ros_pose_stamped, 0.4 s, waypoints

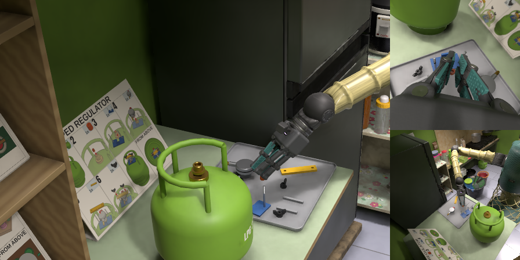R 695 -243 105, 53 56 -64, 73 -68 0, 12. Camera 131 1133 1167, 41 -74 -53, -89 -45 -7
pose: {position: {x: 0.6951, y: -0.2430, z: 0.1055}, orientation: {x: -0.831, y: -0.361, z: -0.389, w: 0.168}}
gripper: {position: 0.0124}

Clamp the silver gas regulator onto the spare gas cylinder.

pose: {position: {x: 0.7048, y: -0.1990, z: 0.2387}, orientation: {x: -0.832, y: -0.357, z: -0.390, w: 0.166}}
gripper: {position: 0.0000}
